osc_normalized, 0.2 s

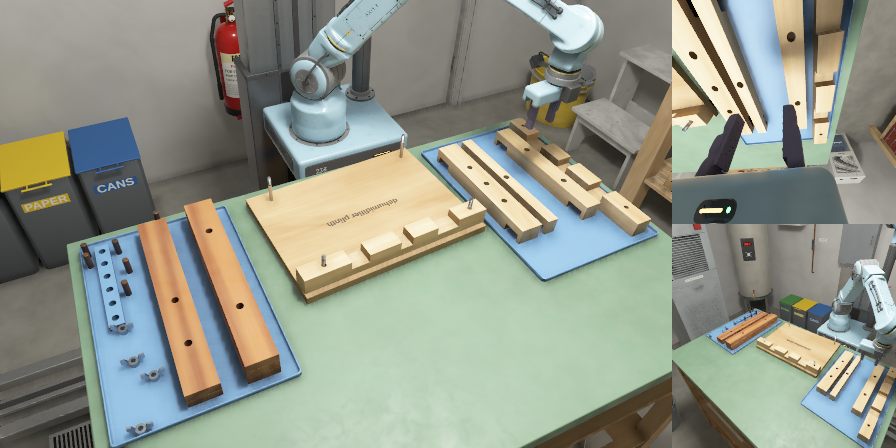R 497 360 166, -1 -1 -100, -7 100 -1, 48. Base. Camera 1235 -483 821, -66 30 -69, 41 91 0

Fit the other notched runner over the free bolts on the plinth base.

[0.139, 0.255, -0.043, -0.002, 0.002, -0.042, -0.32, 0.000, 0.000, 0.000]
